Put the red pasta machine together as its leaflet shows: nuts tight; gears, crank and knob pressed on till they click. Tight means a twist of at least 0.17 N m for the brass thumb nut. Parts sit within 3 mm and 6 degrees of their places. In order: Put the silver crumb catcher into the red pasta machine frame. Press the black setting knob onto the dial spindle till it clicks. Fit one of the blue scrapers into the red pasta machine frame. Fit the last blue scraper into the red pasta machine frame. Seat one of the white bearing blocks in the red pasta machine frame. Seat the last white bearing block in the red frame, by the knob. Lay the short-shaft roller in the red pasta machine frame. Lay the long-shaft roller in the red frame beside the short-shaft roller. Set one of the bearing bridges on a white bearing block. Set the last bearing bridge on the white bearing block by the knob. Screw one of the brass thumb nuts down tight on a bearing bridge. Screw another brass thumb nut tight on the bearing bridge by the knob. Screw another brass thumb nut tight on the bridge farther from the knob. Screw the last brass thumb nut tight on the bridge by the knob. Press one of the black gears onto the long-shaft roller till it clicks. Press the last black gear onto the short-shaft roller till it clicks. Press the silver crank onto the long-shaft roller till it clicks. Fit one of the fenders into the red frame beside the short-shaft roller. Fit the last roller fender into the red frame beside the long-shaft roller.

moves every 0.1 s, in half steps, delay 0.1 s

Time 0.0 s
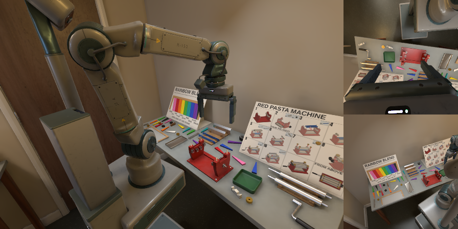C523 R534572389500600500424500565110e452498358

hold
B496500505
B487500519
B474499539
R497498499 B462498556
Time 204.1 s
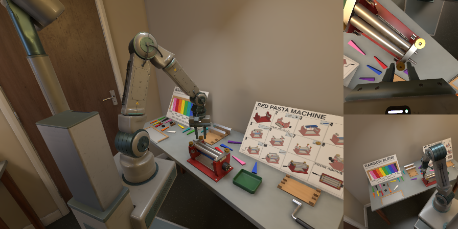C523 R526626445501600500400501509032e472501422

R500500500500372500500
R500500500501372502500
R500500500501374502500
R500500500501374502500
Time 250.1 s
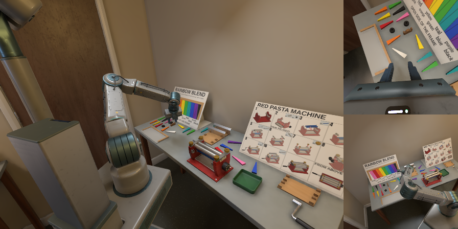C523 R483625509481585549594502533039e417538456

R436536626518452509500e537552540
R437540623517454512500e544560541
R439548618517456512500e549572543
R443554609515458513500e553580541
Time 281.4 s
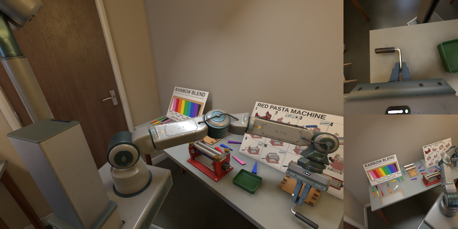C523 R596646355462588471441501581007e536580399

R447406579514450487500e419374636
R437416592517442485500e399370623
R432428599523436487500e385370599
R426436606525432488500e378368569
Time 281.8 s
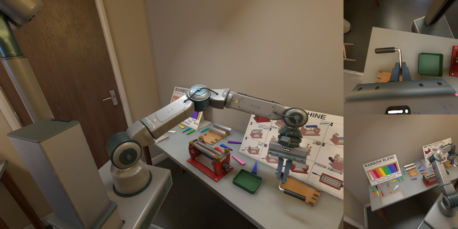C523 R587628369480593470419501558007e521556423

R423446608527430492500e377372539
R423452612529428495500e378378509
R421458613530428499500e388390484
R417462615532426502500e398400467
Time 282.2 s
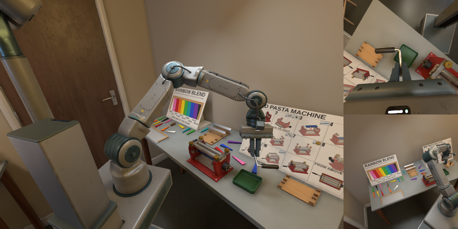C523 R571617391498599483401501513007e496529433

R414466616532424507500e411414453
R413468619532422511500e428432450
R410474618530420517500e447450454
R407478617527418520500e463466464
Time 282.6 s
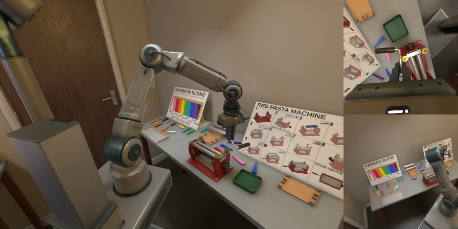C523 R553610414498600505408500460007e477512424

R405482616525416526500e480482481
R403488613523416529500e494498501
R407496606518416533500e506514522
R408502601514416535500e514526540
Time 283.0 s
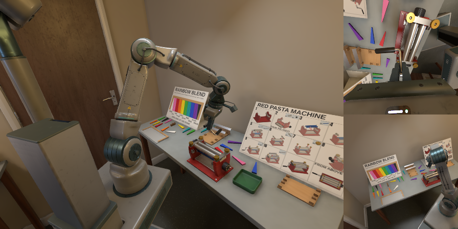C523 R533606437475596514446499416007e472507420

R414512594508416536500e520540557
R420526582502414537500e530550559
R431548568496416537500e551560551
R446566550493420537500e568568545
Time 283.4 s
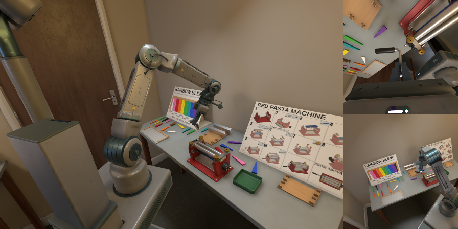C523 R515608456449586496505498400007e475514430

R472592520491432528500e583574531
R495610494492446521500e595578513
R512600474494468512500e584566495
R519574471498484505500e563546488
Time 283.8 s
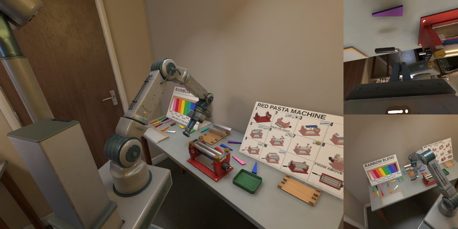C523 R508626461442572462553498415007e491529436

R513540481e536524487
R506516493500498500500e520510491
Re511502490
hold
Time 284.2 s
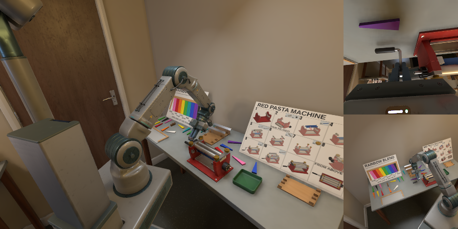C523 R511636457443571457559498419007e500535434

hold
hold
hold
R501498497503500501500e508498489
R501498493e513494481
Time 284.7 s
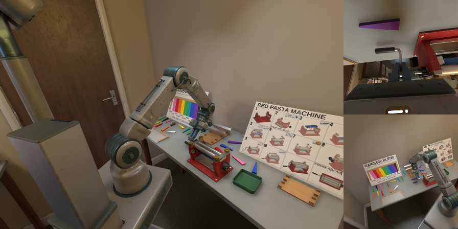C523 R510636458443571457559498419007e501535433

R507496486505500502500e515492475
R511496481507498501500e514492473
R517498479e518496472
R515500480e517498476
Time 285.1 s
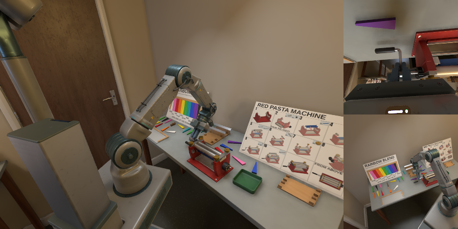C523 R512636455443572460559502420007e504534429

R514500482e516502482
R515500480e515502484
R515500480
R515500480
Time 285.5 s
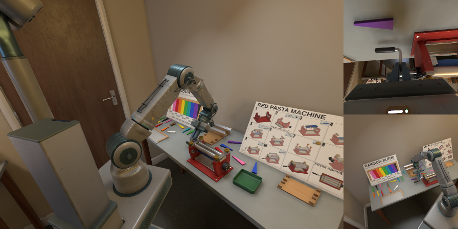C523 R513636454442572461559503419007e506534425

hold
R515500480
hold
R512502483
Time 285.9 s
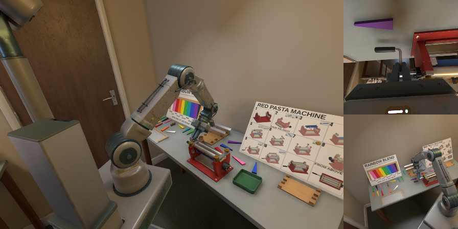C523 R513636454442572461558503419007e507534425

R506502488e507504492
R498500496e513506490
R490500507e515508489
R486500513e510508493
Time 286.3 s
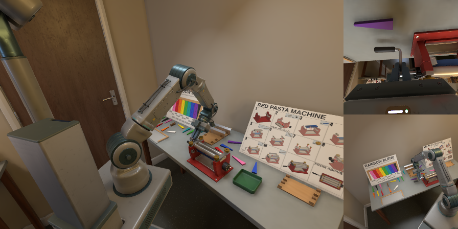C523 R513636454443572460559502419007e508535423

R483500519e505506497
Re507506497
R494500507
Re511506490
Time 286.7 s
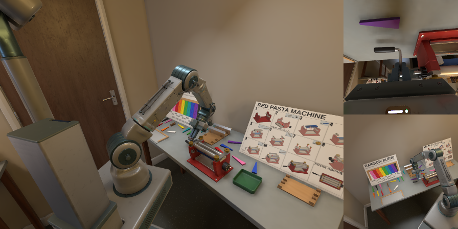C523 R510636457443572460559502419007e510536422

hold
hold
hold
R502498499
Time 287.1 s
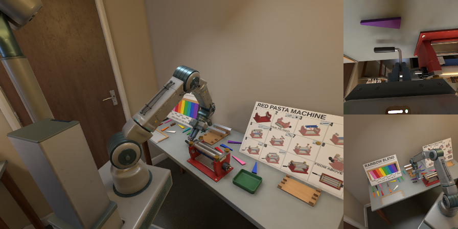C523 R510636457443572460559502420007e511537421

hold
hold
hold
R501500497499500503500
R503500496499500507500
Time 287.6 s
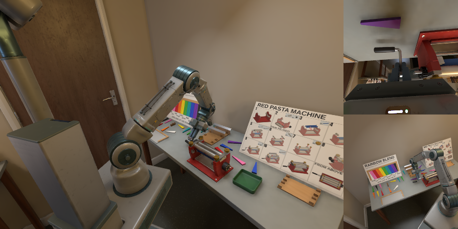C523 R510636457443572460559502420007e511537421

R506502495496498511500
R507502492495496513500
R508502489495496513500e523530493
R511500486496498511500e524526486
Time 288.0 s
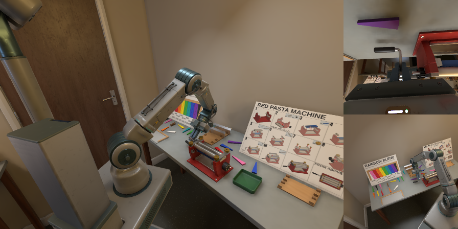C523 R511636456439567457560504420007e514540422

R514500482e522518481
R514500482499500503500e516508482
R515500480e510504484
R516500477
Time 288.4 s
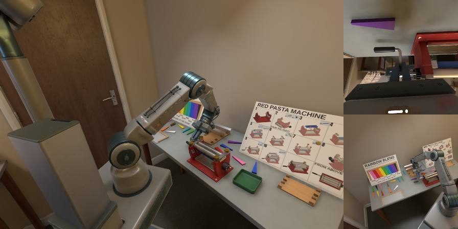C523 R513636454436563456560506420007e518544419

R513500476
hold
hold
hold
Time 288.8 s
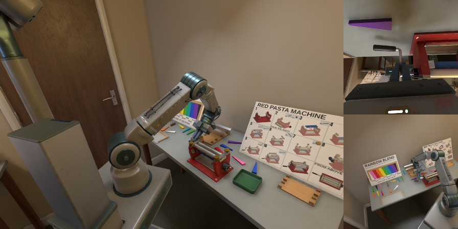C523 R514636453436563457560506420007e518544418

R506500488
R501500493
R495500503
R488500512
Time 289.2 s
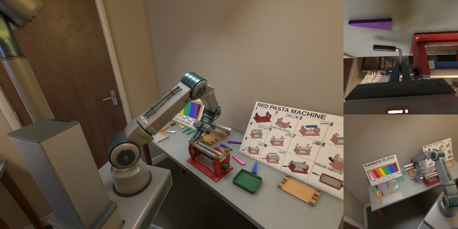C523 R514636453436563457560506420007e518544418

R483500519
R482500522
R488500512500500500500
R495498504
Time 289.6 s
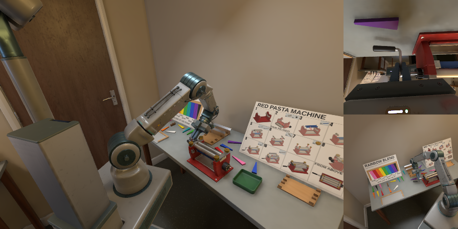C523 R511636456436563456561506421007e517545420

hold
hold
hold
R502500499
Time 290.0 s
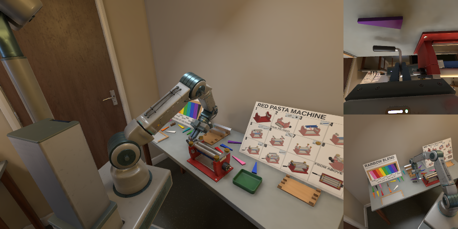C523 R510636457436563456561506421007e517545420

hold
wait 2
R502502499
R504506498
R505510496
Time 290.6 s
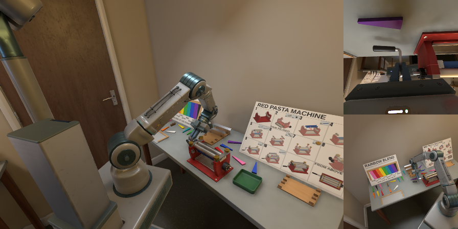C523 R511636457436563455561506421007e517545420

R506512493
R510510489
R513508485
R514504482
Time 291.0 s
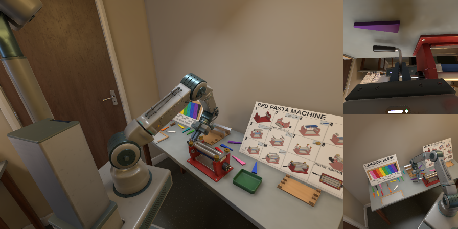C523 R512638456436563455561506421007e518546420

R514500482
R511498486
R506498490
hold
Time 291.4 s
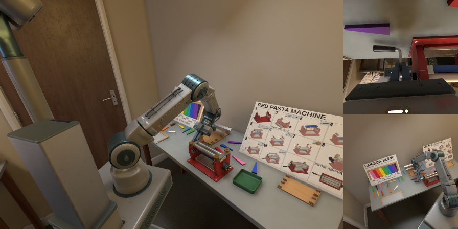C523 R515639452436563456561506421007e519546418

hold
hold
R503500496
R504500494
R506498490
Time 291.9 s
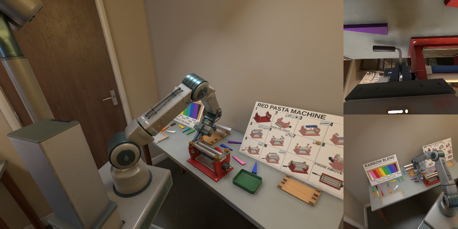C523 R515639452436563456561506421007e519546418

R508498489e508502485
R509498487e513506481
R510500484e513506481
R510500484e509504487
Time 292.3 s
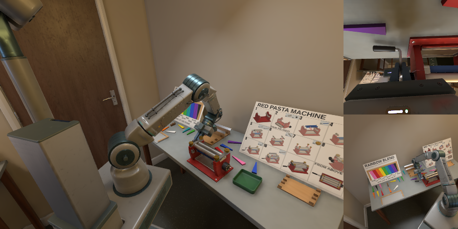C523 R516639451436563456560506421007e521547416

hold
R511498486
hold
R511498486499498498500
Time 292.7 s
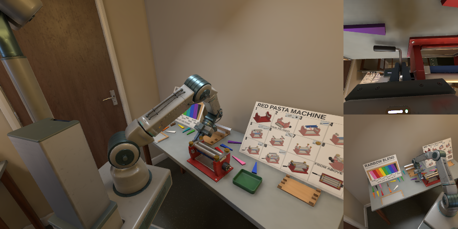C523 R516639451436563456560506420007e522547415

R509498487
R506498490
R503500496
R499498503
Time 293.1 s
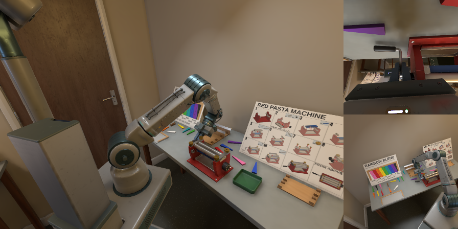C523 R516639451436563457559505420007e521547414

R496498506
R493498508
hold
R495498504
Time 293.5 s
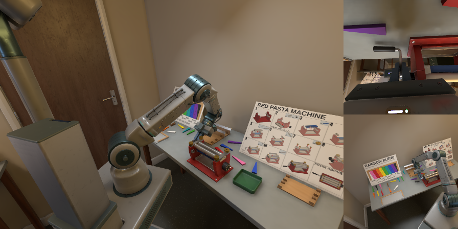C523 R515639452436563456560505420007e521547415

hold
hold
hold
R501500497
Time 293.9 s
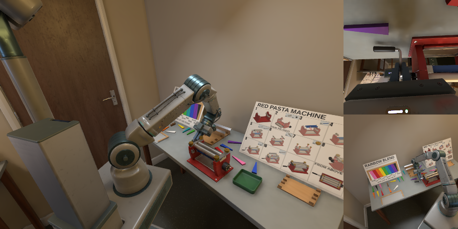C523 R515639452436563456560505420007e521547416

R504500494
R508498489
R510498489
R509498487
